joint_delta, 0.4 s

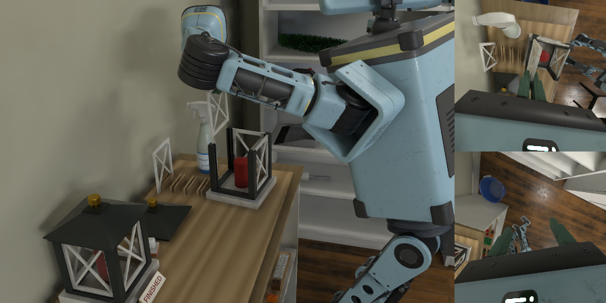R joints 47 117 -22 117 115 -88 44, 301 -503 339, 0 0 -100, -50 -87 0, 77. L joints 137 44 -102 99 113 -90 -19, 479 216 356, 2 -8 -100, -95 -30 0, 5. Torso joints 468. Base. Camera -410 1116 783, 62 -65 -45, -74 -67 -5

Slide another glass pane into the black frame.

R501500499500500500500500 L475504495514479522501495
